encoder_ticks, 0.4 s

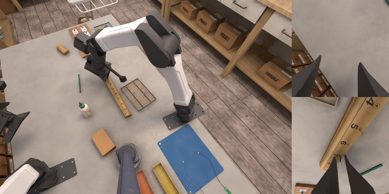R joints 39 27 91 43 89 -4, 391 -34 36, 25 22 -94, -68 73 -1, 18. L joints -22 -35 139 46 75 111, 320 315 129, 54 -6 -84, -67 -64 -38, 75. Camera -100 -28 628, 45 -21 -87, -42 -91 0
2490,2354,3078,2538,3065,2004,18,1796,1651,3631,2574,2898,3310,75

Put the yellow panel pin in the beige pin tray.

2490,2352,3079,2540,3065,2004,22,1796,1651,3631,2574,2898,3310,75
